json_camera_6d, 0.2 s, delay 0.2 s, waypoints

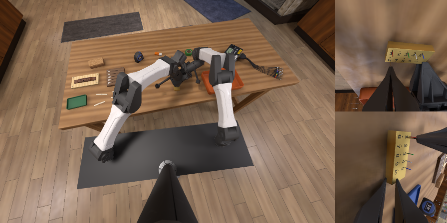R 83 -227 811, -77 35 54, -63 -25 -74, 15. L 69 -171 755, 47 15 87, -38 -86 35, 0. Camera 681, 0 -38 -93
{"right": {"position": [0.083, -0.227, 0.811], "rotation": [0.121, 0.903, -0.412, -0.627, -0.252, -0.737], "gripper": 0.015}, "left": {"position": [0.069, -0.171, 0.755], "rotation": [-0.799, 0.492, 0.346, -0.379, -0.858, 0.346], "gripper": 0.000}}

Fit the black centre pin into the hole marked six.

{"right": {"position": [0.083, -0.227, 0.811], "rotation": [0.125, 0.908, -0.400, -0.629, -0.239, -0.740], "gripper": 0.014}, "left": {"position": [0.070, -0.171, 0.756], "rotation": [-0.798, 0.494, 0.345, -0.381, -0.857, 0.347], "gripper": 0.000}}
